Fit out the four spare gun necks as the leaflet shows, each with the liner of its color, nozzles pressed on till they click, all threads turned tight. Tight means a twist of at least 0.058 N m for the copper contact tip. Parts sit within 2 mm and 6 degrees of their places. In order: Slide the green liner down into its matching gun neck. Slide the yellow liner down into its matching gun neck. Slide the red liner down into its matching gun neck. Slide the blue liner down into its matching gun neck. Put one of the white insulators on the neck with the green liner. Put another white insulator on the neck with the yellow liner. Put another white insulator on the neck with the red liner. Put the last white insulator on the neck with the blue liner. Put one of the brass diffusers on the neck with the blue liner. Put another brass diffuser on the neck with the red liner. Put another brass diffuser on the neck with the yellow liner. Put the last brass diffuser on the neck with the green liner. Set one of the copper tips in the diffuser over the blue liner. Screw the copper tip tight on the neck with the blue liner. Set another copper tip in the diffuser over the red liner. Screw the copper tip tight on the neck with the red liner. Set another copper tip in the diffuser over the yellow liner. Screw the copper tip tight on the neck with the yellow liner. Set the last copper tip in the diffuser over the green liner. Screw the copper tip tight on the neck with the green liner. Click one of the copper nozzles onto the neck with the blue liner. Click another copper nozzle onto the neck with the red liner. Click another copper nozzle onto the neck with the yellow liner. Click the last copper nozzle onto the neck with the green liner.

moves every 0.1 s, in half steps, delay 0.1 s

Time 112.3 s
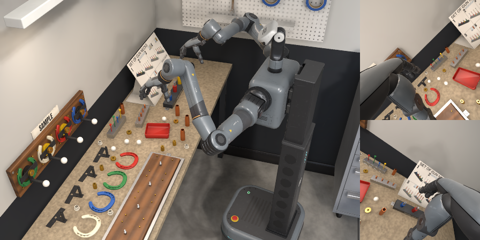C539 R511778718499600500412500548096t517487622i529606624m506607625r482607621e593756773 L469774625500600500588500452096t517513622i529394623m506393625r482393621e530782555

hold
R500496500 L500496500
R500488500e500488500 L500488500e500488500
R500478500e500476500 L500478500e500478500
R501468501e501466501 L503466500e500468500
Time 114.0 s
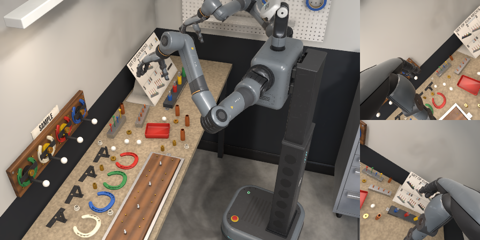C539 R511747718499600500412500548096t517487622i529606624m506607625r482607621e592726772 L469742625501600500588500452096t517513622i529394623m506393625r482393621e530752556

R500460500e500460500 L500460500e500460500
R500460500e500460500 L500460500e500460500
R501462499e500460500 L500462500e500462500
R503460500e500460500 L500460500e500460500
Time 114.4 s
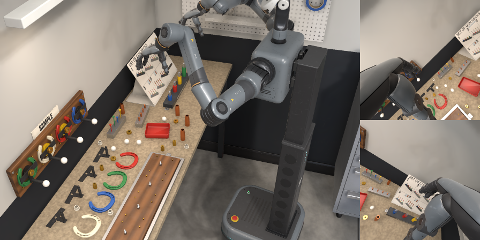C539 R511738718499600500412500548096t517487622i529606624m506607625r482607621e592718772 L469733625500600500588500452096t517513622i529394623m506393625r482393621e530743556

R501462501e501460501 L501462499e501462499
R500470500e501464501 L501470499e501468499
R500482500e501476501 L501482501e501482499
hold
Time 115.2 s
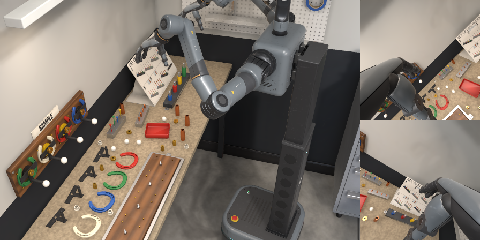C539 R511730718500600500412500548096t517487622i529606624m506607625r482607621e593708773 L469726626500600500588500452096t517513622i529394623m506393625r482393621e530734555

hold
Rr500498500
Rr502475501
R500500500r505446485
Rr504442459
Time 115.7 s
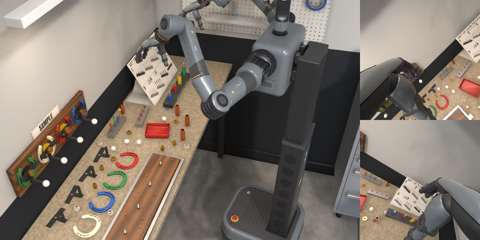C539 R511730718499600500412500548096t517487622i529606624m506607625r483599622e593708773 L469726625500600500588500452096t517513622i529394623m506393625r482393621e530734555

Rr502464447
Rr500488467
hold
Rr500500495
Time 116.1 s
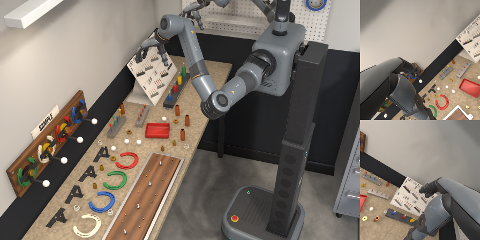C539 R511730718499600500412500548096t517487622i529606624m506607625r487540571e593708773 L469726625500600500588500452096t517513622i529394623m506393625r482393621e530734555

hold
R500500500
R499504501500498500500
R497508503499498501500e497518506
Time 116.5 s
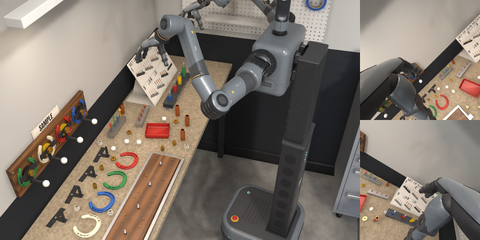C539 R511730718499600500412500548096t517487622i529606624m506607625r487540567e593708773 L469726625500600500588500452096t517513622i529394623m506393625r482393621e530734555

R496512504496496502500e496530507
R493516505496494502500e496536507 L500500500
R493520507494494503500e496548507
R492522509494496503500e498552509
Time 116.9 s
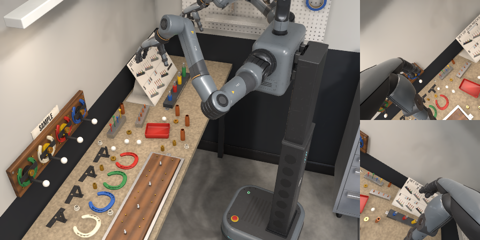C539 R510733719499600498411500545096t517487622i529606624m506607625r487540567e592713774 L469726625500600500588500452096t517513622i529394623m506393625r482393621e530734555

R492526515493496505500e502562510
R492526520492496506500e505570507
R494532524492496506500e509578505
R495534533492498506500e519582506
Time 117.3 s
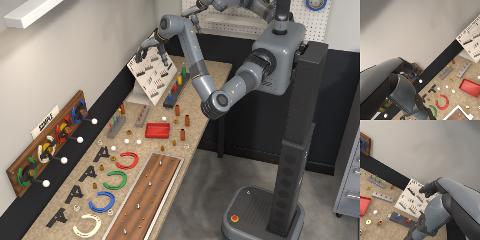C539 R508738722495600492409499542096t517487622i529606623m506607625r487540567e592727776 L469726625500600500588500452096t517513622i529394623m506393625r482393621e530734555

R498536541490502508500e524582503
R504540549490506508500e531588498
R509544559492508506500e538592494
R513548569492510506500e545590489
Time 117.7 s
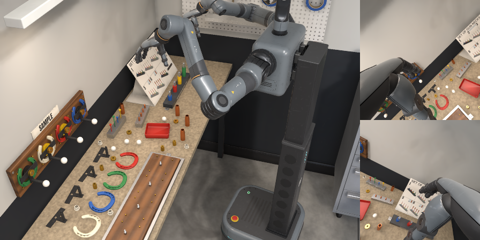C539 R507747731490598485410497543096t517487622i529606623m506607625r487540567e598746776 L469726625501600500588500452096t517513622i529394623m506393625r482393621e530734555

R519554577493514505500e556592486
R530558584496518504500e560586479
R540562590499522501500e567580474
R550566594500524500500e572572471
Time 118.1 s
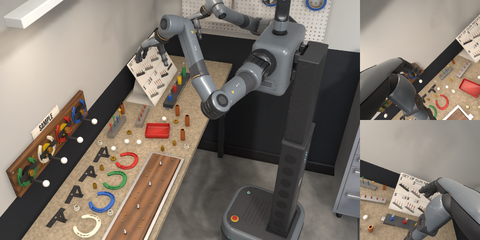C539 R511758747484597481415496552096t517487622i529606623m506607625r487540567e609765773 L469726625500600500588500452096t517513622i529394623m506393625r482393621e530734555

R563570595501526499500e576566467
R574570594503526494500e576558464
R581568592505526491500e574548460
R586566586507528490500e574538460
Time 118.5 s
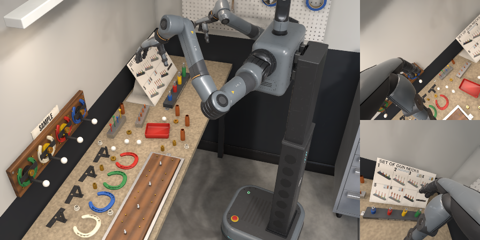C539 R524773768482597484426497567096t517487622i529606623m506607625r487540567e626780765 L469726625501600500588500452096t517513622i529394623m506393625r482393621e530734555

R592562578508526488500e572532460
R594556569509524487500e567526461
R592550559508522485500e560518463
R587542550506520487500e555512466
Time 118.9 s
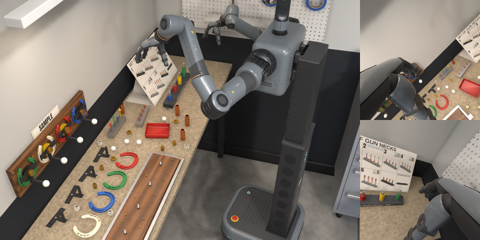C539 R545787786488599492440499580096t517487622i529606623m506607625r487540567e642788756 L469726625500600500588500452096t517513622i529394623m506393625r482393621e530734555

R578534541506516487500e547508469
R570526533506514487500e538504475
R555520526507512490500e530502482
R541514518504508493500e522500485
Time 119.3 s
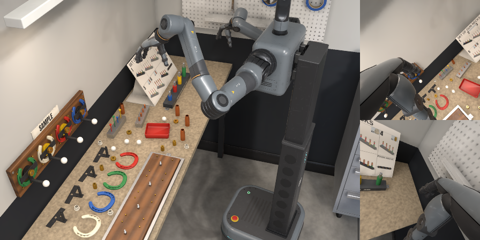C539 R563795796496600498451500587096t517487622i529606623m506607625r487540567e653790749 L469726625500600500588500452096t517513622i529394623m506393625r482393621e530734555

R524508509501504496500e512500492
R510504504e506500497
hold
hold
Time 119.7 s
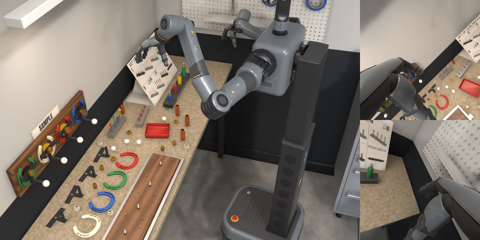C539 R569797799500600500455500589096t517487622i529606623m506607625r487540567e656790747 L469726625500600500588500452096t517513622i529394623m506393625r482393621e530734555

hold
hold
B500500503
B500500511
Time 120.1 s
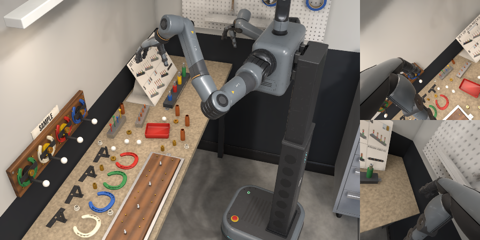C539 R569797799500600500455500589096t517487622i529606623m506607625r487540567e656790747 L469726625500600500588500452096t517513622i529394623m506393625r482393621e530734555

B500500523
L500500497 B500500535
R498498496 B500500544
R498498496501500499500 L500500494 B500500552
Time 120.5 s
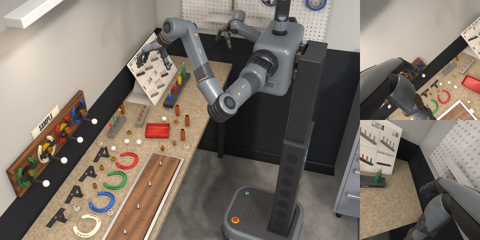C539 R558798795500600500448500585096t517487622i529606623m506607625r487540567e650790749 L471726614500600500591500459096t517513622i529394623m506393625r482393621e536734550

B500500559
R499500499 L501500499 B500500565
B500500571
B500500576
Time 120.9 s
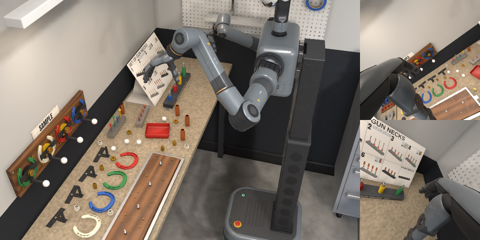C539 R532797781500600500433500574096t517487622i529606623m506607625r487540567e633790753 L481726587500600500597500476096t517513622i529394623m506393625r482393621e555734538

B500500579
B500500580
L501500499 B500500580
R500500500 B500500579
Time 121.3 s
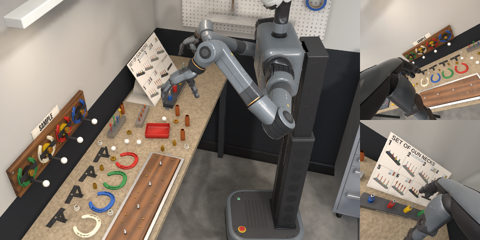C539 R504797757500600500417500556096t517487622i529606623m506607625r487540567e609790754 L500726557500600500600500500096t517513622i529394623m506393625r482393621e583734526

B500500576
B500500571
B500500566
B500500559
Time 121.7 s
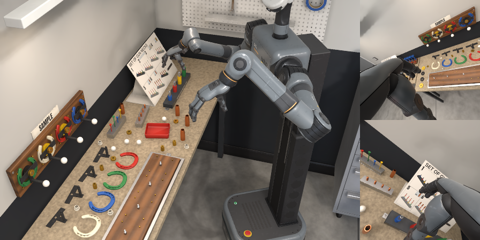C539 R484797728500600500407500536096t517487622i529606623m506607625r487540567e585790749 L525726532500600500597500523096t517513622i529394623m506393625r482393621e613735521

R501500501 B500500551
B500500542
R500500503 L497498503 B500500532
R500500503 B500500522
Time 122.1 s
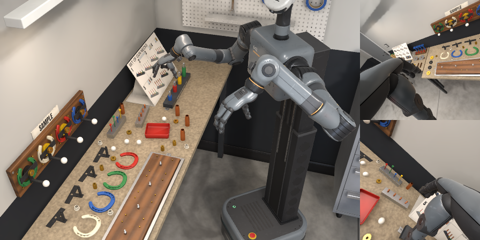C539 R474797707500600500403500522096t517487622i529606623m506607625r487540567e571790742 L544726520500600501593500537096t517513622i529394623m506393625r482393621e635735522

R499500504 B500500512
R499500504 L497500503 B503500505
R500500503 B514500503
B530500506
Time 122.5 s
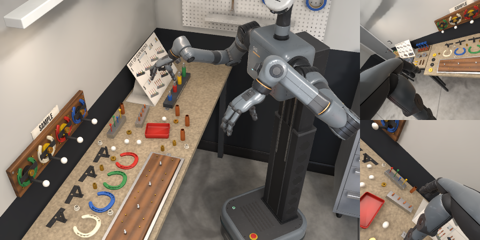C539 R472797703500600500402500519096t517487622i529606623m506607625r487540567e566790740 L548726518500600500592500540096t517513622i529394623m506393625r482393621e640734523

B543500511
B551501514
B553501515
B548501512
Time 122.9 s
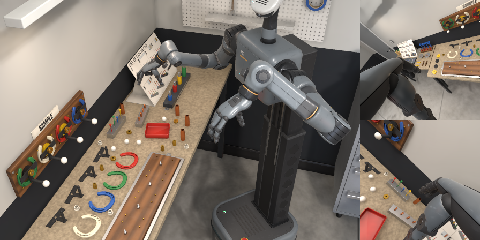C539 R452797690500600500401500516096t517487622i529606623m506607625r487540567e549790732 L533726507500600500590500543096t517513622i529394623m506393625r482393621e628734517

B537500508
B522500504
hold
hold
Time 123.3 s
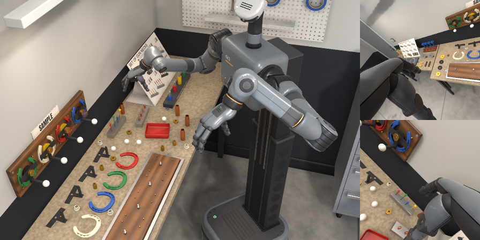C539 R438798680501600501401501513096t517487622i529606623m506607625r487540567e531790723 L523726499501600501589499545096t517513622i529394623m506393625r482393621e617734510

hold
hold
hold
hold
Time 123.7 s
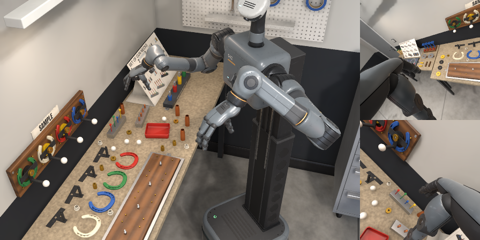C539 R440797681500600500401500513096t517487622i529606623m506607625r487540567e531790723 L526725500500600500589500545096t517513622i529394623m506393625r482393621e617734510

hold
hold
hold
hold
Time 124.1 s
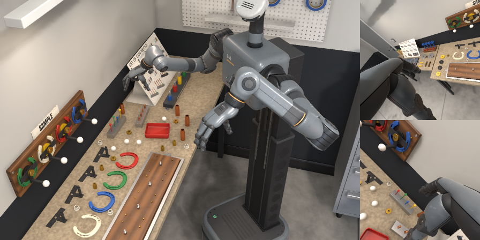C539 R439797681500600500401500513096t517487622i529606623m506607625r487540567e531790723 L525726500500600500589500545096t517513622i529394623m506393625r482393621e617734510

R482512499500496500500t500504501i500496501m500496500
R460526499500492500500t500510502i499491501m500490500
R442538501500492500500t500510501i499489501m500488500
R432546503500492500500t500512501i499488500m500488500
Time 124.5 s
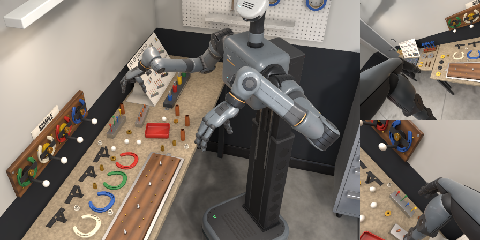C539 R434801681500600500400500510089t517494623i528598625m506600625r487540567e530790722 L525726500500600500589500545096t517513622i529394623m506393625r482393621e617734510

R424550504500492500500t500512500i499489500m500488500
R419552503500492500500t500512500i499489500m500488500
R421554501499492501500t500511500i499489500m500488500
R425554502500490503500t500511500i499489500m500488500
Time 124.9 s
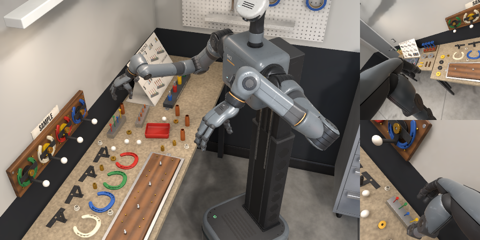C539 R417812682501600500400501504059t517509624i527584625m506584625r487540567e521789719 L525726500500600500589500545096t517513622i529394623m506393625r482393621e617734510

R436552502500490503500t500510500i499488500m500488500
R452548502499492501500t500509500i499488500m500488500
R473544503499494501500t500509500i499494500m500495500
R492536500t500509500i499494500m500495500
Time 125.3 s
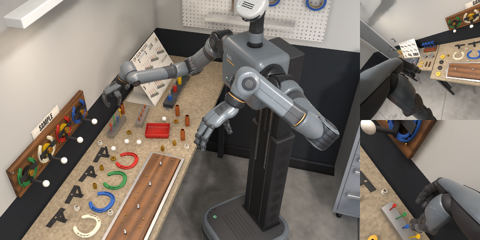C539 R404823682501600500400501497032t517521624i526569625m506569625r487540567e513787715 L524726500500600500589500545096t517513622i529394623m506393625r482393621e617734510

R500520500501498501500t500504499i500495499m500496499
Rt501516495i499488497m500488496r500500498
R500500500t500501500i500499500m500499500r500500501
Rt501509498i500497499m500497499r500500499
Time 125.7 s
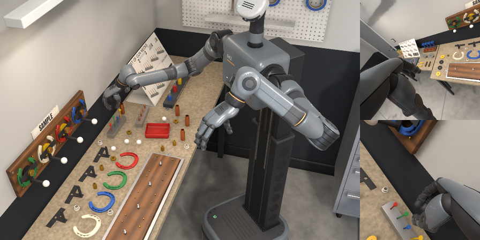C539 R404827682500600501400500496011t517533622i525560623m506561622r487540566e513788714 L525726500500600500589500545096t517513622i529394623m506393625r482393621e617734510

R499502499t499495502i500505501m500504502r500500501
R498516493m500503501
R498532490
R497544492
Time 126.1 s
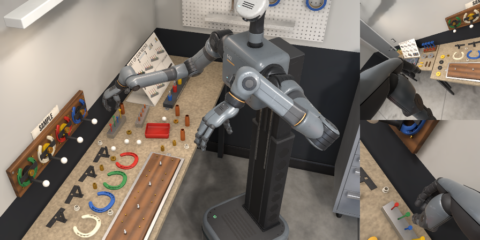C539 R404829681500600501400500496018t517530623i525564624m506564624r487540567e513788713 L525726500500600500589500545096t517513622i529394623m506393625r482393621e617734510

R500548494
R501544499
R500534500t500503500i500498500m500498500
R500518500t500505500i500496500m500495500
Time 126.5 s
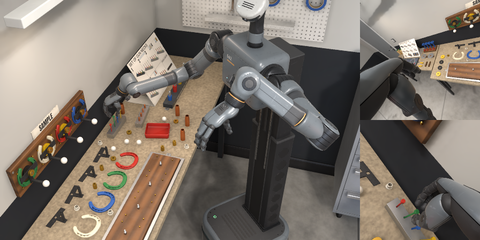C539 R403839680500600501400500496019t517529624i525564624m506565624r487540567e513790710 L525726500500600500589500545096t517513622i529394623m506393625r482393621e617734510

R500508500t500505500
Rt500505500i500496500m500495500
Rt500504500i500496500m500495500
Rt500504500i500496500m500495500
